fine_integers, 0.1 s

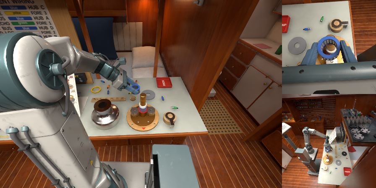R -36 -405 253, -73 -9 -68, -12 99 -1, 48. Base. Head -89 43. Camera -75 67 653, 2 -73 -68, -100 -2 0
-3556,-40475,25332,1387,-23103,702,4826,0,0,0,-15499,7516

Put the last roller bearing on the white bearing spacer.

-6955,-40587,24725,883,-23123,480,3847,8,0,1,-15497,7516
